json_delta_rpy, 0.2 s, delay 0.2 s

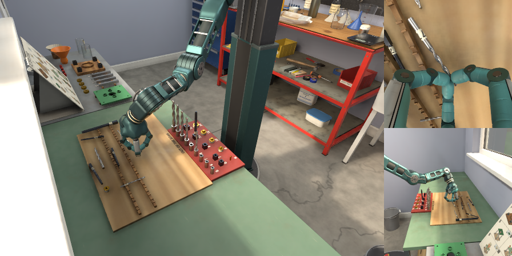R 549 268 35, 0 0 -100, -76 65 0, 2, tips 0 -6 137, 13 7 137, -6 4 136. Base. Camera 667 969 657, -35 -72 -60, -91 42 1

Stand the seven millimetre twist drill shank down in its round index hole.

{"arm": {"position": {"x": -15.2, "y": 7.7, "z": 1.4}, "rotation": {"roll": 0.0, "pitch": 0.0, "yaw": -3.4}, "grip": 0.00}}
